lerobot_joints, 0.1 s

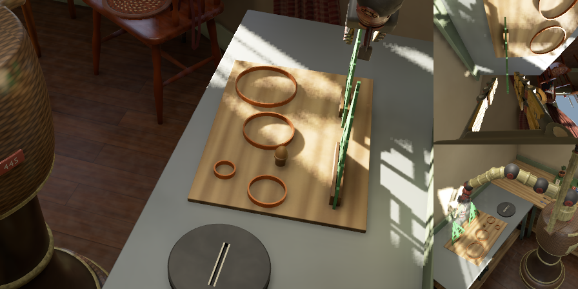R joints -42 75 -15 68 55 54 -111, 530 699 269, -31 61 -73, -89 -46 -1, 43. Torso joints 394. Camera 969 -324 963, -46 55 -70, 76 65 1
{"j1.pos": -42.1, "j2.pos": 74.6, "j3.pos": -14.7, "j4.pos": 68.0, "j5.pos": 55.1, "j6.pos": 53.6, "j7.pos": -110.7, "grip.pos": 32, "t1.pos": 393.6}

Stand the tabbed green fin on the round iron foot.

{"j1.pos": -43.2, "j2.pos": 75.8, "j3.pos": -14.4, "j4.pos": 66.8, "j5.pos": 55.0, "j6.pos": 52.5, "j7.pos": -110.0, "grip.pos": 29, "t1.pos": 393.6}
